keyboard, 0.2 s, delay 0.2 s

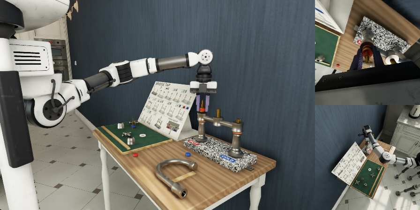R 199 191 825, -1 100 -1, 96 0 -27, 26. Base. Camera 372, 0 20 98, 100 1 0

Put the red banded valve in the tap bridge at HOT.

> e22 x26
